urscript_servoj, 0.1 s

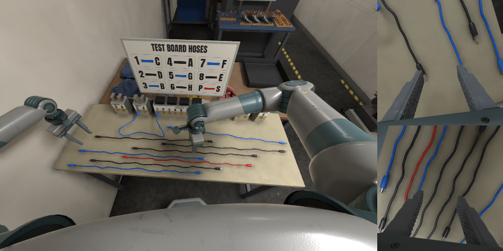R joints 69 26 -101 118 -119 80 -1, 452 -55 96, 4 3 -100, 99 12 4, 60. L joints 40 65 -52 91 72 -79 86, 544 527 95, 2 -3 -100, -91 41 -2, 60. Torso joints 900. Base. Head -5 56. Camera 126 -4 763, 55 -5 -83, -9 -100 0
servoj([1.2033, 0.4529, -1.7569, 2.0569, -2.0760, 1.4007, -0.0118]) # right
rq_move(135) # right
servoj([0.6907, 1.1358, -0.9146, 1.5802, 1.2501, -1.3824, 1.4993]) # left
rq_move(135) # left
set_torso([0.900])
set_base([0.000, 0.000, 0.0000])
set_head([-0.0874, 0.9773])

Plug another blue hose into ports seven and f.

servoj([1.1492, 0.5131, -1.7694, 2.1404, -2.1127, 1.4398, 0.2317]) # right
servoj([0.6237, 1.1939, -0.9000, 1.5554, 1.2653, -1.3304, 1.6422]) # left
set_base([0.000, 0.000, 0.0001])
